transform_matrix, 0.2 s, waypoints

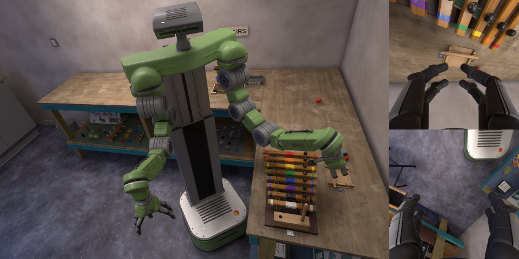R 387 -361 102, 0 0 -100, 0 100 0, 126, tips 18 -74 147, 18 74 147, -18 74 147, -18 -74 147. L 542 404 134, -6 45 -89, -91 35 24, 22, tips 19 19 147, 18 -19 147, -18 -19 147, -18 19 146. Base. Camera 963 -277 955, -75 21 -62, 38 91 -15
right matrix: -1.000 0.000 -0.002 0.387 0.000 1.000 0.000 -0.361 0.002 0.000 -1.000 0.102; gripper: 0.126; thumb: 0.018 -0.074 0.147; index: 0.018 0.074 0.147; middle: -0.018 0.074 0.147; ring: -0.018 -0.074 0.147
left matrix: -0.418 -0.907 -0.061 0.542 -0.823 0.349 0.447 0.404 -0.384 0.237 -0.892 0.134; gripper: 0.022; thumb: 0.019 0.019 0.147; index: 0.018 -0.019 0.147; middle: -0.018 -0.019 0.147; ring: -0.018 0.019 0.146
base: 0.000 0.000 0.000

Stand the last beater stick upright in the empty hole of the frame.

right matrix: -1.000 0.000 -0.003 0.387 0.000 1.000 0.000 -0.361 0.003 0.000 -1.000 0.102
left matrix: -0.149 -0.986 -0.073 0.534 -0.927 0.114 0.358 0.414 -0.344 0.121 -0.931 0.122; gripper: 0.023; thumb: 0.019 0.018 0.147; middle: -0.018 -0.018 0.147
